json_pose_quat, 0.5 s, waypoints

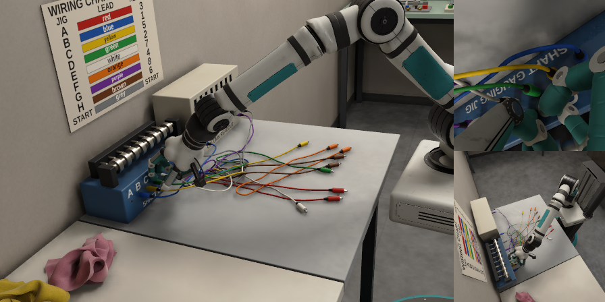R 686 383 64, 63 8 -77, 77 9 63, 39, tips 0 28 100, 26 -8 108, 16 20 146, -16 24 146, -26 -9 108. Camera -70 1227 666, 50 -75 -43, -85 -52 -8
{"arm": {"position": [0.686, 0.383, 0.064], "rotation": [0.223, 0.624, 0.705, 0.251], "gripper": 0.039, "thumb": [0.000, 0.028, 0.100], "index": [0.026, -0.008, 0.108], "middle": [0.016, 0.020, 0.146], "ring": [-0.016, 0.024, 0.146], "little": [-0.026, -0.009, 0.108]}}

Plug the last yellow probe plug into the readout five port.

{"arm": {"position": [0.680, 0.382, 0.082], "rotation": [0.221, 0.624, 0.707, 0.250], "gripper": 0.036, "middle": [0.015, 0.020, 0.146], "ring": [-0.016, 0.020, 0.147], "little": [-0.026, -0.009, 0.109]}}
